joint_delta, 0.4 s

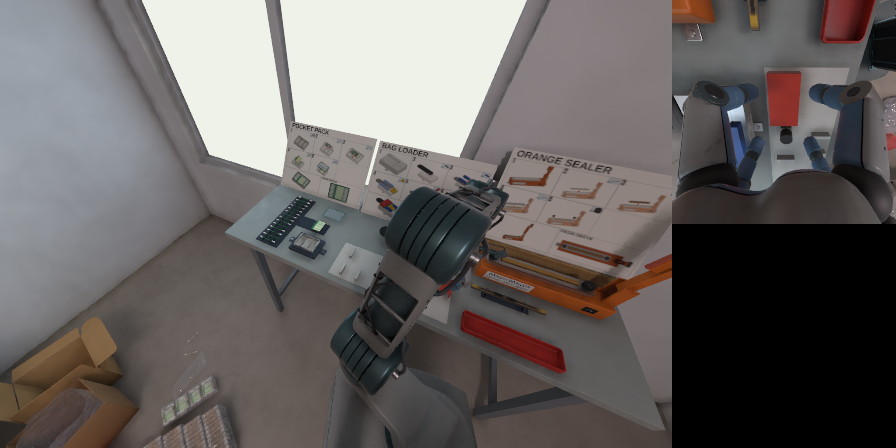R joints -53 91 11 108 0 61 -155, 439 -84 941, 0 0 -100, -46 89 0, 93, tips 0 -56 157, 56 0 157, 0 56 158, -56 0 158. Torso joints 546. Base. Camera 20 175 1520, 69 11 -71, 15 -99 0

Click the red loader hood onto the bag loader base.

R467532546499501456500501t500500500i500500500m500500500r500500500 B500500500
